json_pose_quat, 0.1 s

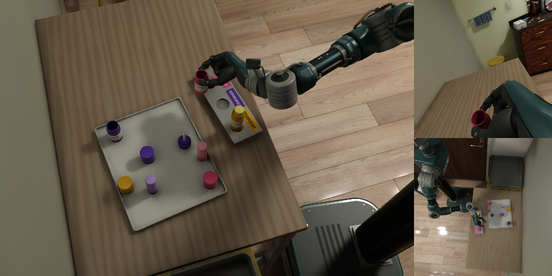R 498 -356 972, 86 -10 -50, -12 -99 0, 15, tips 15 26 124, 15 69 125, 6 45 64, -10 42 58, -22 41 52. Camera 614 297 1896, -9 -45 -89, -99 16 2
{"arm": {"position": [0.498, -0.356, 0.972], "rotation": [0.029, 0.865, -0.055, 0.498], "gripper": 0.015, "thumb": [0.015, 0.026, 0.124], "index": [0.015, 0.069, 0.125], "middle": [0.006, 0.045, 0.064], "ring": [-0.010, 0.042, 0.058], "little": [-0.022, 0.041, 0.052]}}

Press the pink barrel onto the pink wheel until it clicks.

{"arm": {"position": [0.476, -0.397, 0.973], "rotation": [0.039, 0.864, -0.070, 0.497], "gripper": 0.001, "thumb": [0.015, 0.035, 0.123], "index": [0.016, 0.061, 0.124], "ring": [-0.010, 0.042, 0.057], "little": [-0.021, 0.041, 0.053]}}
